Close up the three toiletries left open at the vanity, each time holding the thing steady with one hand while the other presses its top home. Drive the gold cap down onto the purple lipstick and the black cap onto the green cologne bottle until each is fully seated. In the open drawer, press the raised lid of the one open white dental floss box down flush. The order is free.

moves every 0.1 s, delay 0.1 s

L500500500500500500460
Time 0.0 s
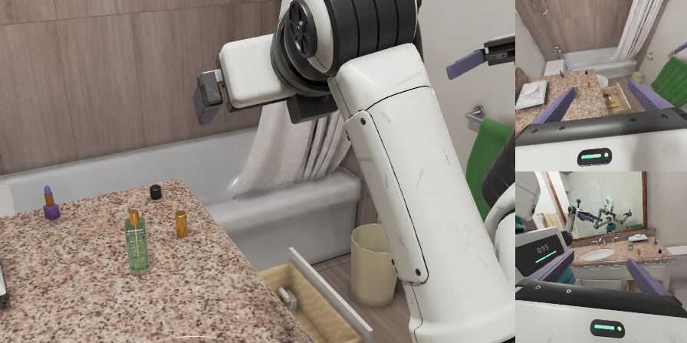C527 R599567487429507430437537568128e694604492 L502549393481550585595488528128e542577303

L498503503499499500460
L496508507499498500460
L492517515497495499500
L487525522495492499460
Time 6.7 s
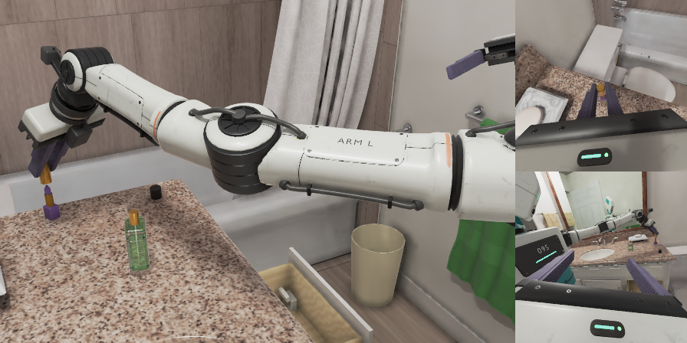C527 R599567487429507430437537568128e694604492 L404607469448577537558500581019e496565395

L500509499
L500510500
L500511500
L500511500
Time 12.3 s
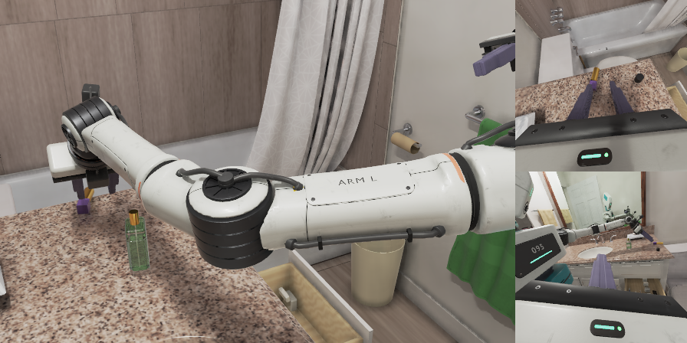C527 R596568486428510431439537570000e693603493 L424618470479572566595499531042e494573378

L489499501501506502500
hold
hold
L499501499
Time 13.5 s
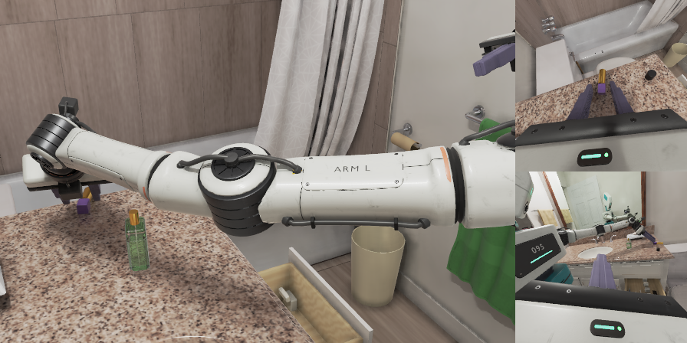C527 R596568486428510431439537570000e692603493 L418625473483571569597500524042e496574393

L499510503
L500504501
L500501500
L500501500500499500460
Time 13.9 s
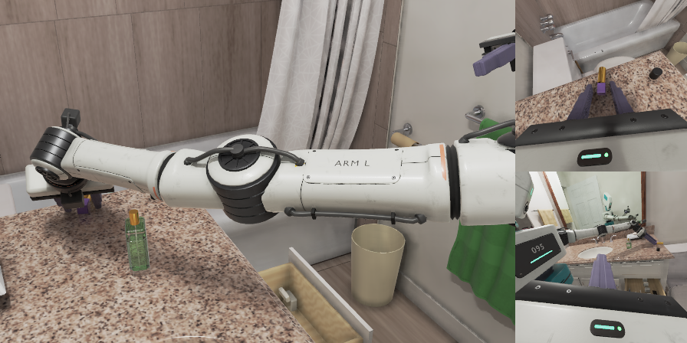C527 R596568486428510431439537570000e692603493 L418628474483571569597500524042e497575395

L500500500500500500460
L500500499500500500460
hold
L499500500500500500471
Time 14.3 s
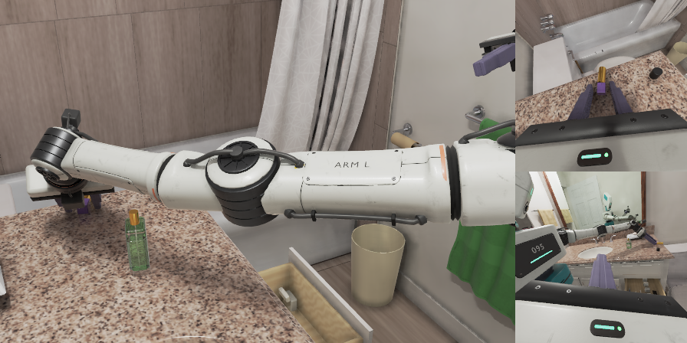C527 R596568486428510431439537570000e692603493 L418628474482570569597500524021e497575394

hold
hold
hold
hold
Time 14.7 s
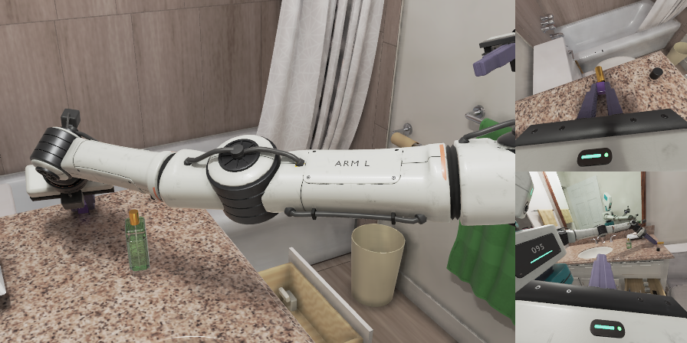C527 R596568486428510431439537570000e692603493 L418628474483570569597500524019e497575396

hold
L500493499503498501500
L501486498506496501500
L505483496507495502500
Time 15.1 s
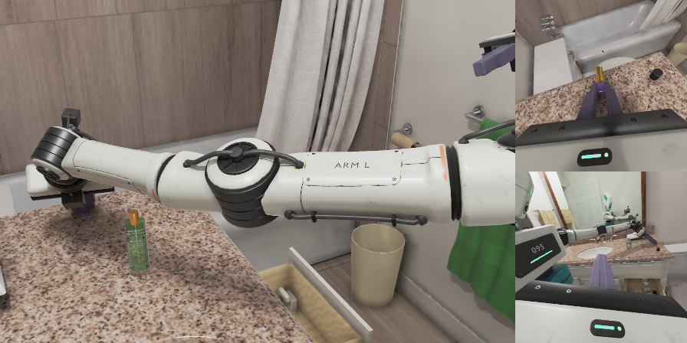C527 R596568486428510431439537570000e692603493 L418627474480569570596501527019e496577386

L514482499506493502500
L520483500505492501500
L529485501504491500500
L538488503502490500500
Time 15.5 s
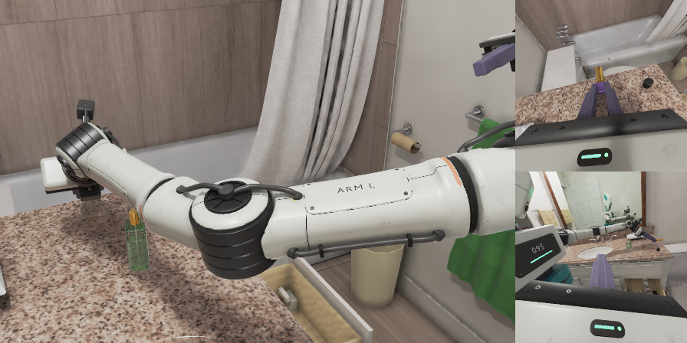C527 R596568486428510431439537570000e692603493 L424619473470562572593501538019e495575366

L544490503501489500500
L545489501501489499500
L544491496501489499500
L544495488501491499500
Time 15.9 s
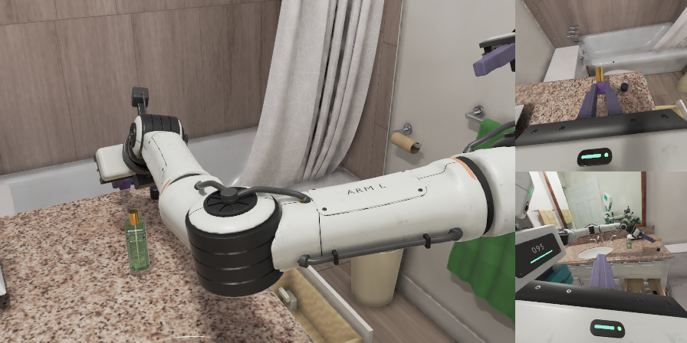C527 R596568486428510431439537570000e692603493 L443614474458561567585501553019e496570356

L544499480
L542505471499506499500
L538510464498514499500
L533513459499517499500
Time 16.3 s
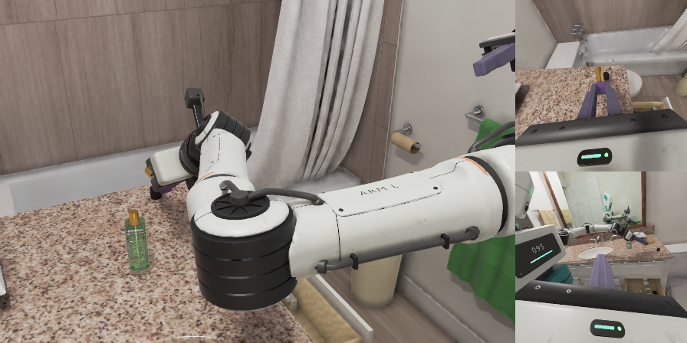C527 R596568486428510431439537570000e692603493 L462615464458561567585501552019e500562342

L529515458499516498500
L524514461498514498500
L520513466498513499500
L514514473497511499500
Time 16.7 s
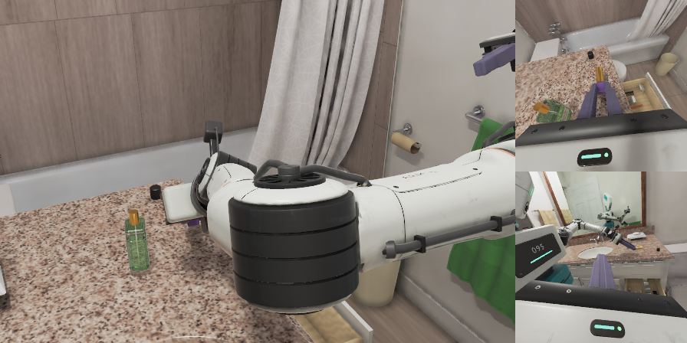C527 R596568486428510431439537570000e692603493 L474621446475563574595500532019e509548329

L507514481495509499500
L503513488493508499500
L502512492493507499518
L501508495496505499500
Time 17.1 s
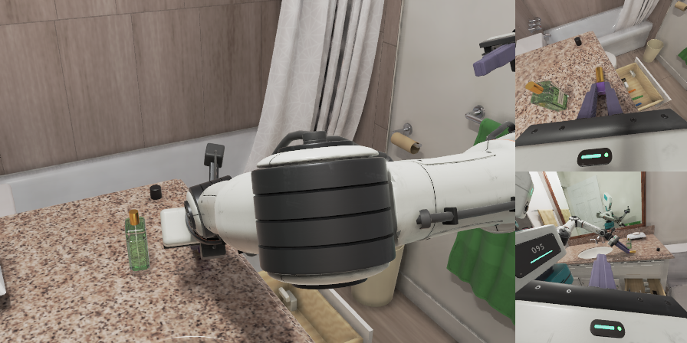C527 R596568486428510431439537570000e692603493 L478627439486569571598500519019e510547328

hold
hold
hold
hold
